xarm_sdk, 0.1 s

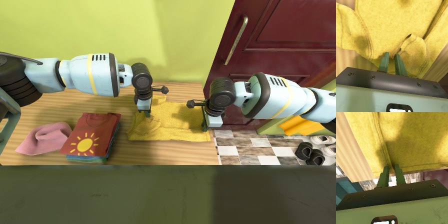R 408 -166 26, -6 -1 -100, 100 -2 -6, 18. L 483 96 26, -6 1 -100, -100 2 6, 18. Base. Head 0 56. Camera 178 0 485, 56 0 -83, 0 -100 0
right.set_servo_cartesian([407.8, -166.1, 26.1, -176.4, 0.4, 89.1])
right.set_gripper_position(137)
left.set_servo_cartesian([483.1, 95.7, 26.1, 176.5, 0.4, -91.1])
left.set_gripper_position(138)
base.move(0.0, 0.0, 0.0)
head.move(0.0, 55.9)

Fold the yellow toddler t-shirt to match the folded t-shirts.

right.set_servo_cartesian([419.9, -166.0, 28.2, -179.1, 0.3, 89.1])
left.set_servo_cartesian([495.2, 95.4, 28.4, 179.3, 0.5, -91.1])
base.move(-0.1, -0.2, 0.0)
head.move(0.0, 55.8)
